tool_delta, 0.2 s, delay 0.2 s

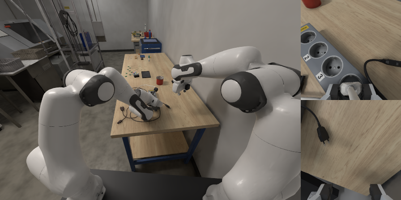R 256 504 725, 5 100 -7, 78 0 63, 58. L 36 602 731, 45 68 57, 79 0 -62, 34. Camera 666, 0 63 78, 100 0 0

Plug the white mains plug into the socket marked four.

R500500500 L497499503500499500515
